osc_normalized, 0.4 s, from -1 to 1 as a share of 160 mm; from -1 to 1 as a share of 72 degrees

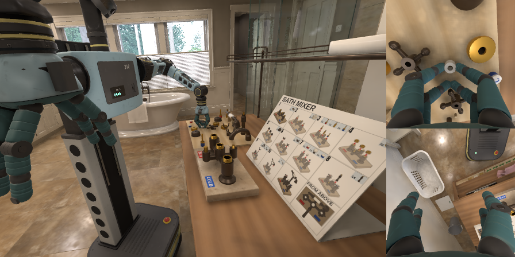R 344 -428 304, 0 0 -100, 0 100 0, 112, tips 19 -66 131, 19 66 131, -19 66 131, -19 -66 131. L 311 450 28, 0 0 -100, -100 -9 0, 15, tips 19 14 131, 19 -16 131, -19 -7 128, -19 6 128. Base. Camera 586 -578 416, -30 89 -36, 95 29 -7

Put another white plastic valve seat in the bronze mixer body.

[0.000, 0.000, 0.000, 0.000, 0.000, 0.000, -1.00, 0.000, 0.000, 0.000, 0.000, 0.000, 0.000, 0.000, 0.000, 0.000, 0.000, 0.000, 0.000, 0.039, -0.113, 0.150, 0.000, 0.000, 0.000, 0.99, 0.000, 0.000, 0.000, 0.000, 0.000, 0.000, 0.000, 0.000, 0.000, 0.000, 0.000, 0.000, 0.000, 0.000, 0.000]
